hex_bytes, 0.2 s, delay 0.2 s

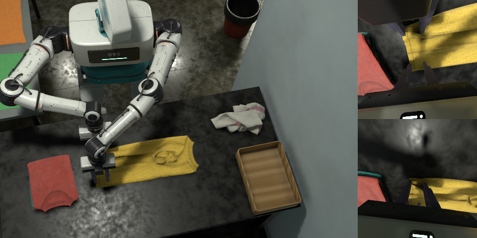R -197 1851 705, 4 96 -29, 99 1 16, 39. L -181 1853 593, 2 99 -13, 99 0 17, 38. Base. Camera 1882, 7 90 43, 100 -7 0

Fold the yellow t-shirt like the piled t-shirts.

815804818800800800B287FC819815800800800B3F800800800
